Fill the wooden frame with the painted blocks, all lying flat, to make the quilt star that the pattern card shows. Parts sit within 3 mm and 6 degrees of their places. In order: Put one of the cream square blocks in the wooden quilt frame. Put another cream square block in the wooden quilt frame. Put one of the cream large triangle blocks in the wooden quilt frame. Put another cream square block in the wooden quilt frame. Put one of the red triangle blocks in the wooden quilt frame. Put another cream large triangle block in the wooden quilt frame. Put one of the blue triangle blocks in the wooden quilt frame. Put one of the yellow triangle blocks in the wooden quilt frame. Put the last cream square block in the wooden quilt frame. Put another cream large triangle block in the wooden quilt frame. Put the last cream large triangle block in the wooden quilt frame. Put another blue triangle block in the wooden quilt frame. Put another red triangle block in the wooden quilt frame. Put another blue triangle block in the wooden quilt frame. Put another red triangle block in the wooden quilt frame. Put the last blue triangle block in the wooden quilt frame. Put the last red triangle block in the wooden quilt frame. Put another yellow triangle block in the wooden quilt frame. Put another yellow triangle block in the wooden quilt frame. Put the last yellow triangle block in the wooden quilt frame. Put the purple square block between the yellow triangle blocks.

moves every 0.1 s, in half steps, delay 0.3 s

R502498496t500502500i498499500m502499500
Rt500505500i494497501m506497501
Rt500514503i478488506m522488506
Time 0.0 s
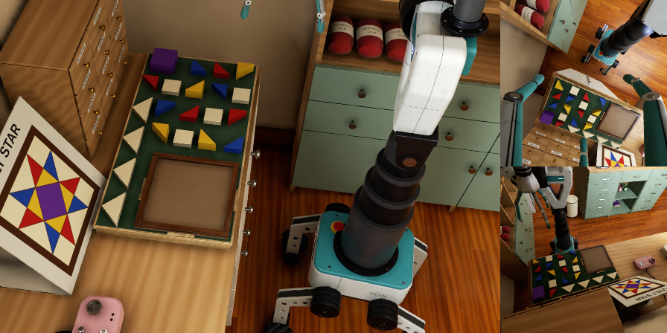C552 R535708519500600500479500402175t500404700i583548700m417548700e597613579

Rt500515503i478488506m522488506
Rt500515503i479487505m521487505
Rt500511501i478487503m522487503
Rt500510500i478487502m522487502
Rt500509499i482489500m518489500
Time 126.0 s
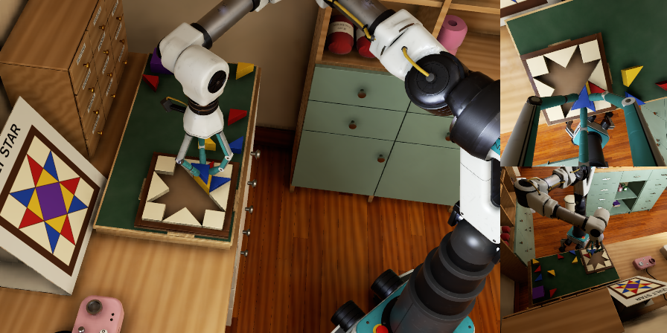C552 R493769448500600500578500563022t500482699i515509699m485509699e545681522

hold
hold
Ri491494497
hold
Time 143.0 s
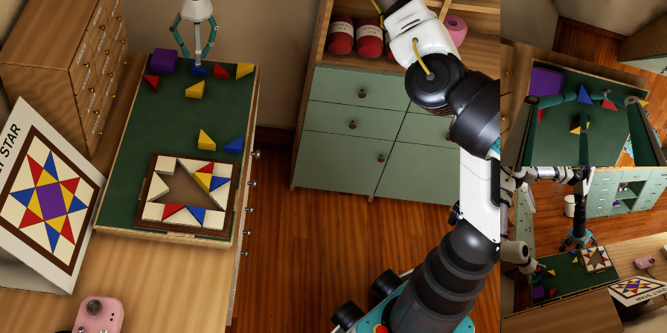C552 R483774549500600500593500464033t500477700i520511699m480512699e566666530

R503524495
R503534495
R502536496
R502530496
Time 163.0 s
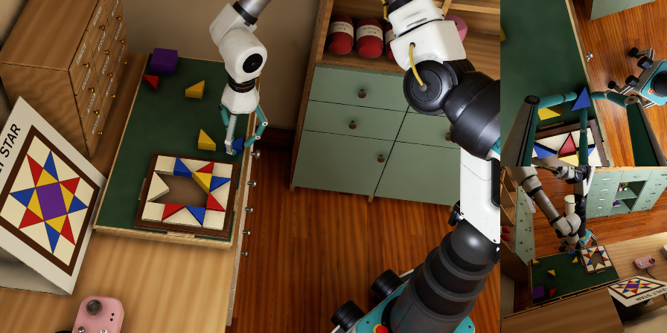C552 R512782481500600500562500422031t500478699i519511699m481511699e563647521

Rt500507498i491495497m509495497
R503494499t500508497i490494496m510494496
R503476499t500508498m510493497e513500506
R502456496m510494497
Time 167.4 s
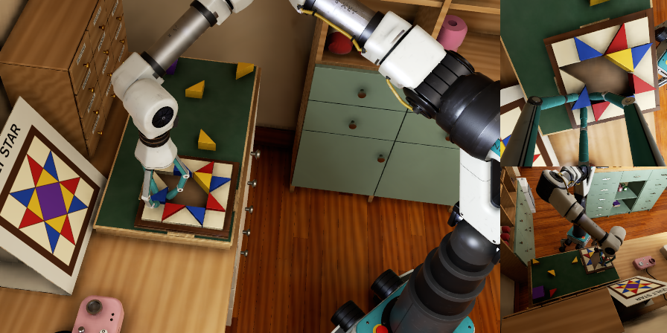C552 R469780439500600500563500422025t500481700i517509700m484509699e526668497

Rm496502500
Rm497502500
Rm498501500
R504490502t500499500
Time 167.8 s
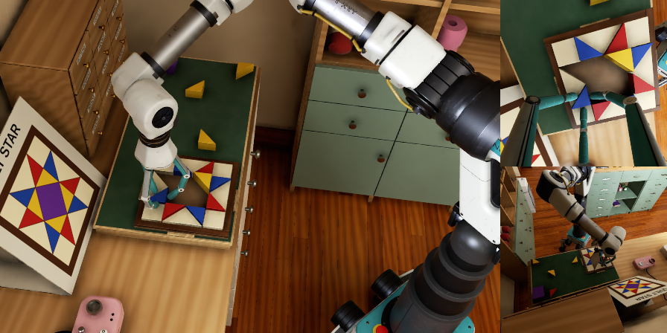C552 R469780439500600500563500422030t500478699i519510700m482511699e526668497

R504478502
R501464512
R499456530500504500500t500501500m501500500
R494458555500508500500i501501499
R491470580500514500500
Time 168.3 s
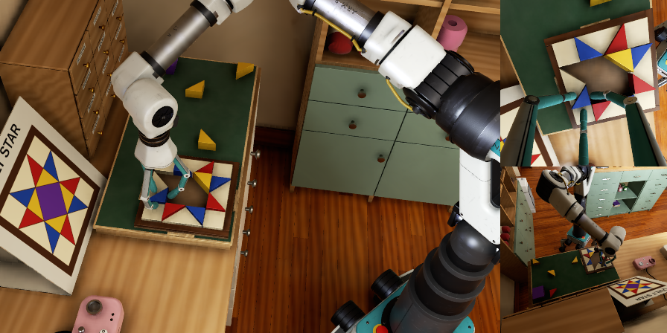C552 R469779439500600500563500422033t500476699i519511700m479512699e526667498

R490484597500516500500i501501500e540568570
R490492606500518500500e540568565
R491498608501518498500e539528549
R489498612503518499500e533484529
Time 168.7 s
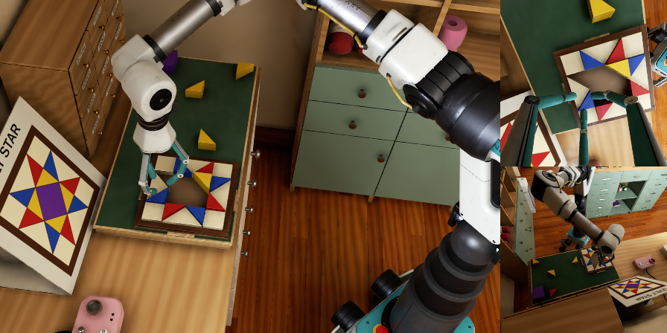C552 R468773446500600500560500420033t500477699i520511699m480512699e530669504

R489496621503518499500e529460518
R484494641502522501500
R482494660502526501500
R480496674502528501500
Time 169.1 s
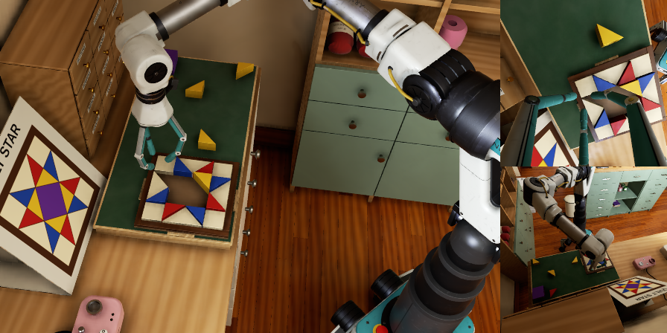C552 R465773465500600499551499414033t500477699i521512700m480512699e538672513

R480496678502528501500
R477498679502528501500
R477496679502528501500
R478498678502528501500
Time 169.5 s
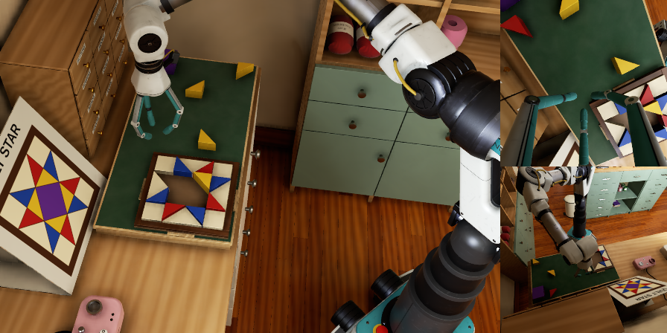C552 R463773486500600500541500409033t500477699i521512700m480512699e542668516

R481500670502528501500
R485504643501524503500
R491508608502518501500
R496506565
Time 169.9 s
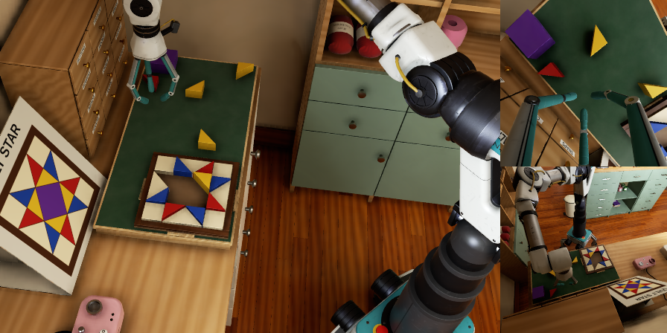C552 R458773514501600500527499404033t500477699i521512700m480512699e544669518

hold
R504498511
hold
hold
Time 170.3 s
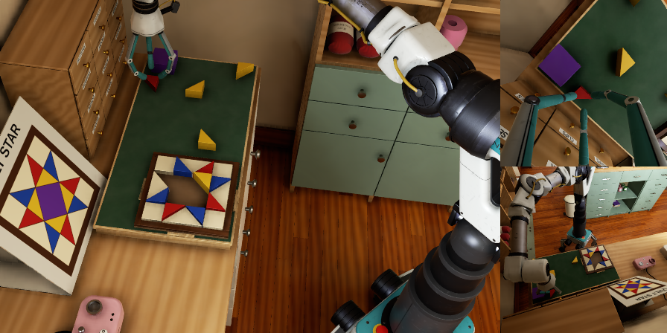C552 R456774534501600499516499401033t500477699i521512700m480512699e542676518

hold
R506510496i499500500m499500500
R506522496t500504499i494497498m505497499
R506534496t500501500i498499500m501499500
R505534498t500502499i497498499m503498499
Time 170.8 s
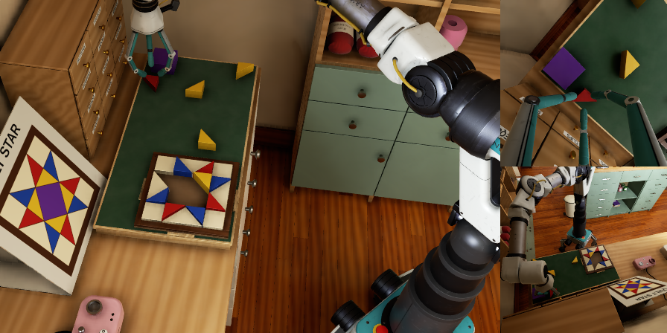C552 R455775535500600500515500401033t500477699i521512700m480512699e542677518

R507528499t500498501i502501501m498501501
R507520499t500499501
hold
R505502498
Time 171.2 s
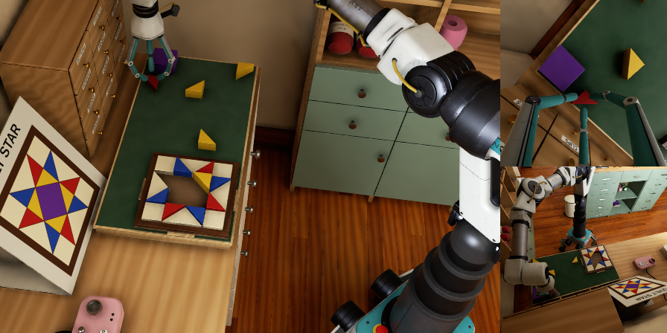C552 R455779535501600500515500401028t500479699i517510699m483510699e541679518

hold
hold
Rt500503500i498499500m502499500
Rt500503499m502499499
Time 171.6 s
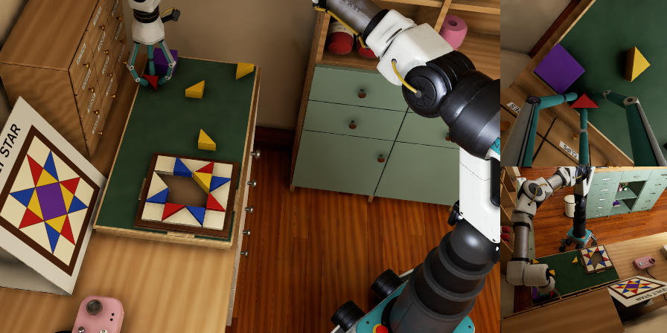C552 R456782535501600500515500401030t500478700i518511699m481511699e541681518

Rt500507498i492495498m508495498
Rt500503500i497498500m503498500
Rt500503500i497498499m503498500
Rt500507498i492496497m508496497
R505492498i490495496m509495496
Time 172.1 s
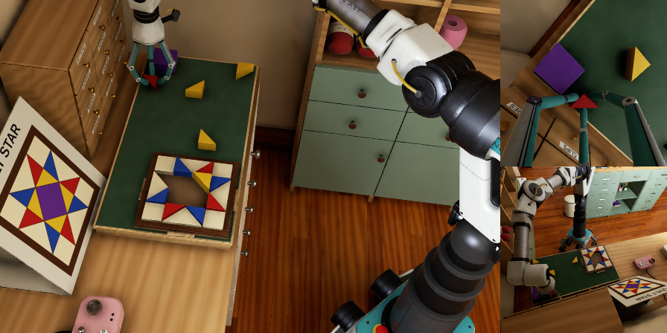C552 R456782535501600500515500401024t500482699i516509699m484509699e541681518

R505476498t500509497m511494496
R507456494t500508498i490494497
R510444478
R516444452t500507498
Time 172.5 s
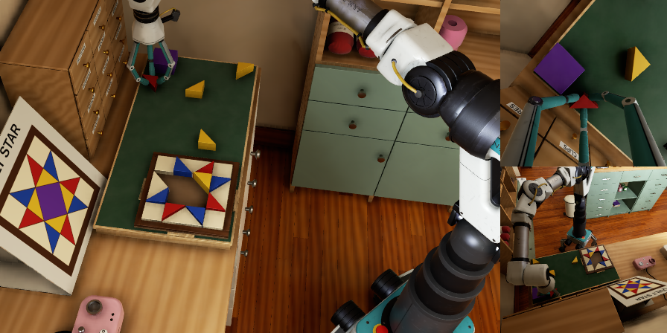C552 R456782535501600500515500401022t500483699i515509699m484509699e541681518

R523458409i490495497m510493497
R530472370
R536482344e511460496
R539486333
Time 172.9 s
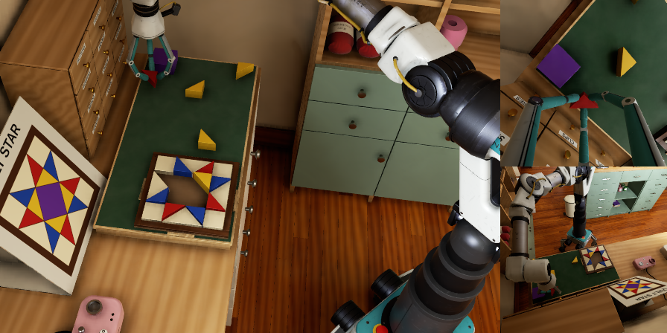C552 R457774529500600501515500401022t500484699i515509699m484509699e543672518

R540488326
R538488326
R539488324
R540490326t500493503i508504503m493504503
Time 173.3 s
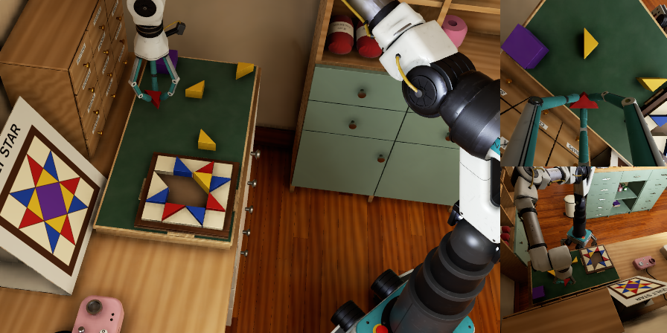C552 R462772504500600501515501401021t500484699i515508699m483509699e545664517

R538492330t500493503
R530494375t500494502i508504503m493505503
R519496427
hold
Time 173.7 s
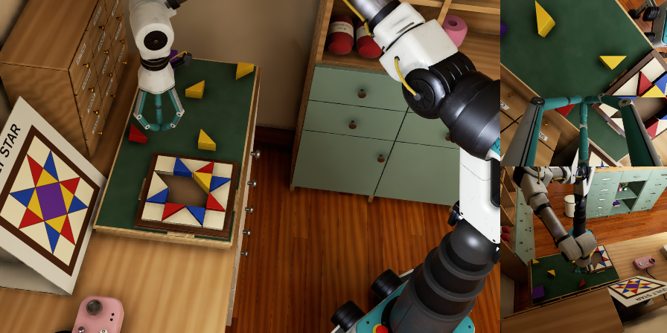C552 R467771480500600501515501401012t500486699i510506698m490505698e543662514

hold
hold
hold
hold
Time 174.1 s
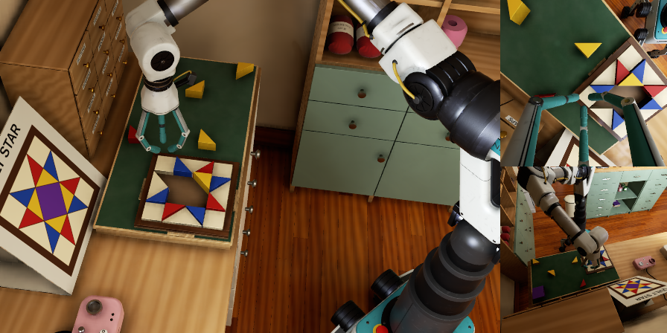C552 R469771468500600501515501401021t500483699i515509700m486508699e540662511

R493482510500514500500t500496500i503502500m496502500
R479470521499532502500t500494500i505503500m494503500
R456470541499562502500
R437480559500588500500
R422490572500606500500
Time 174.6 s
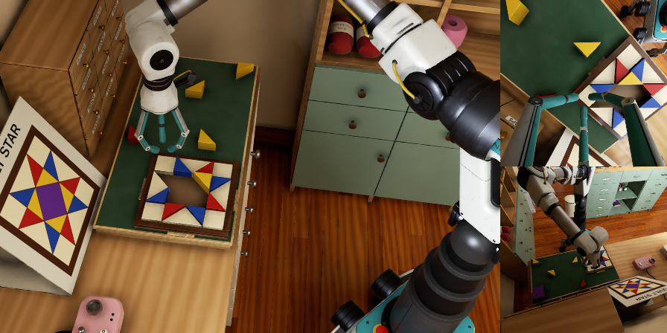C552 R468770469500600500512500401025t500481699i516509700m484509699e540662511

R416502575500612500500
R426534567501600503500
R444564553501580503500
R467564533501550503500
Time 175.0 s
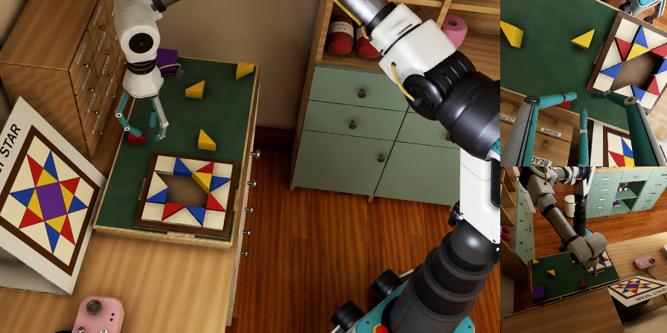C552 R457767479501600500459500409033t500477699i520511700m480511699e536663508

R484540519
R497514507
R504500502499504502500
R504498500
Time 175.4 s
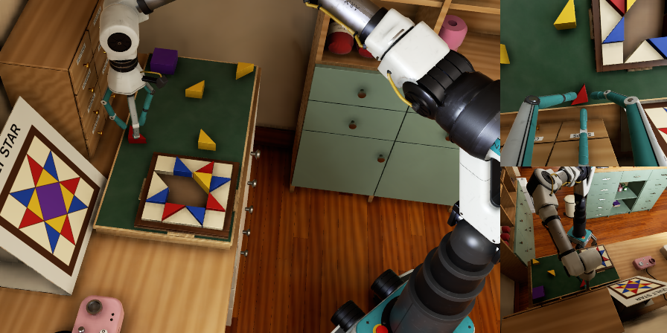C552 R449776485501600500431501427033t500477699i520511700m480511699e531668505

hold
hold
hold
hold
